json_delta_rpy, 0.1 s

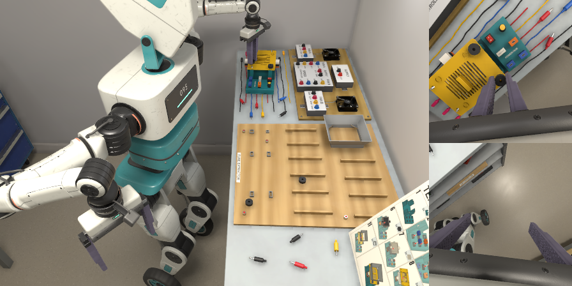R 219 -470 230, 0 0 -100, -40 -92 0, 128. L 161 611 127, 0 0 -100, -27 -96 0, 23. Base. Camera 640 -770 993, -33 64 -69, 91 41 -6

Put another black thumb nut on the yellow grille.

{"left": {"position": {"x": -0.6, "y": 0.1, "z": -1.0}, "rotation": {"roll": -0.3, "pitch": -0.1, "yaw": 0.4}, "grip": 0.13}}
